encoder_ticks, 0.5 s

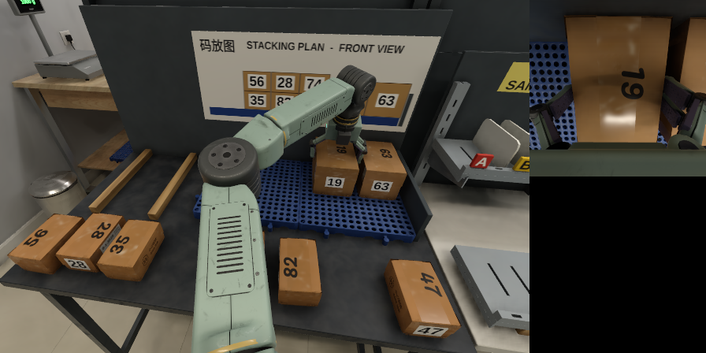R joints -13 101 83 65 94 89 -43, 879 -230 929, 26 -4 -97, -16 -99 0, 120. Torso joints 610. Base. Head -1 38. Camera 243 -2 1353, 79 -2 -61, -2 -100 0
1901,3192,2998,2793,3112,3064,1554,120,610,0,0,2048,2032,2478

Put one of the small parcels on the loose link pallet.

1929,3279,2957,2717,3063,3145,1592,120,610,0,0,2048,2030,2478
